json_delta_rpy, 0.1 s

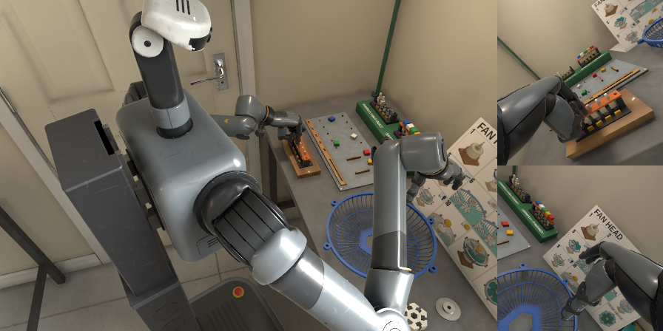R 560 -233 194, 0 0 -100, 100 0 0, 96, tips 17 -13 122, 29 106 123, 6 107 125, -18 107 121. L 489 205 63, 26 -15 -95, -92 26 -30, 0, tips 23 -44 81, 23 -46 123, 6 -44 75, -13 -40 67. Base. Camera -68 -530 897, 31 62 -72, 86 -51 -7

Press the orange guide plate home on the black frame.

{"left": {"position": {"x": -1.0, "y": 0.6, "z": -1.3}}}
